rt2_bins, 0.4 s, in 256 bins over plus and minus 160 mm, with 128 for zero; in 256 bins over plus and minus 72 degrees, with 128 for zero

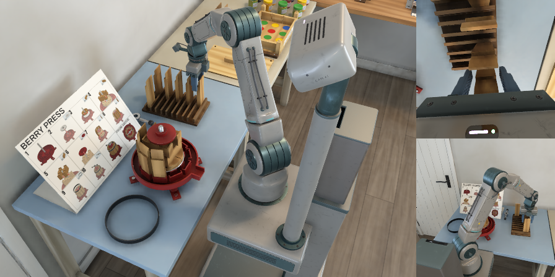R 450 -328 127, 0 0 -100, 4 -100 0, 53. Base. Camera -96 795 1146, 28 -62 -73, -91 -40 0

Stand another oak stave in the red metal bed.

0 128 128 126 128 128 128 225 128 128 128
